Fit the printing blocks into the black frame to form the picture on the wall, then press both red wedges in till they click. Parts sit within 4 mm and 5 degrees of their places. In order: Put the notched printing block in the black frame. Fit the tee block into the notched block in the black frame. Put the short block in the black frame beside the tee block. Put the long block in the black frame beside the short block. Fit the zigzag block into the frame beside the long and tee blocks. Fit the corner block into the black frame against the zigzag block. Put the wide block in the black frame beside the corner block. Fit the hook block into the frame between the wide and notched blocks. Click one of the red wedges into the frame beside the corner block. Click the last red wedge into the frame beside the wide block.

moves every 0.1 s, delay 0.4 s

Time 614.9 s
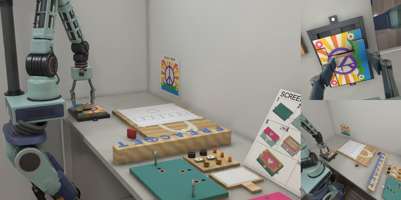C514 R412630754500600501410500457082e390485714

hold
R500500501501500501500
R500502501502500501500
R500504500
R500505500
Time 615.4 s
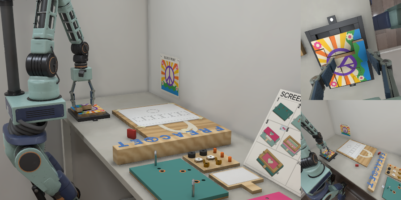C514 R412630754500600501410501457082e390485714

R500505501
R501504501
R501504500
R500505500
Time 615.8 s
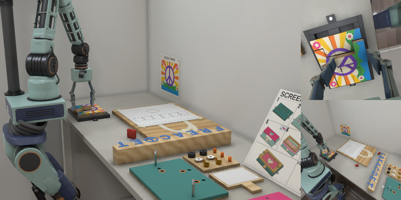C514 R412632754499600502410501457082e391486715

R500505500
R500505500
R500504500
R500503500
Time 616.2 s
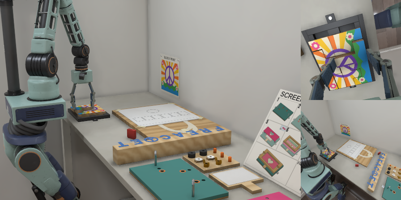C514 R412634755499600503410501457082e392487718

hold
hold
R500500500500500501510
R500500500500500501508
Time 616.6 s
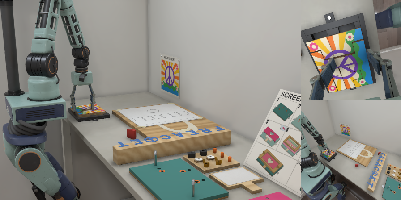C514 R412636755499600502410501457082e393487719

hold
hold
R500499500500500500460
R500492499500500500460
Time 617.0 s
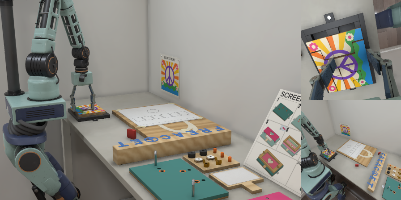C514 R412636755499600503410500457091e393487719

R502485497500499500460
R512478487499495500460
R524476475499490500468
R537484467499486500500
